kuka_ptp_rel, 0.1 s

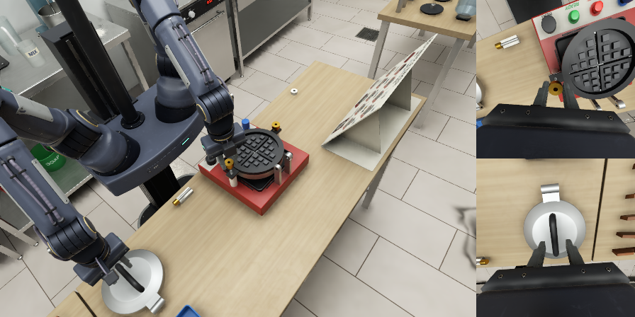R joints 8 24 -19 113 -18 36 -13, 379 -367 940, 0 0 -100, 2 -100 0, 41. L joints -57 43 -40 102 10 51 172, 422 35 1009, 0 0 -100, 40 92 0, 27. Torso joints 580. Base. Camera 848 -300 1692, -47 41 -78, 76 64 -12

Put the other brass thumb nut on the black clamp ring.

L: PTP_REL {A1 0.06, A2 0.31, A3 0.04, A4 -0.25, A5 0.13, A6 0.18, A7 0.14}
L: GRIP(0.7)
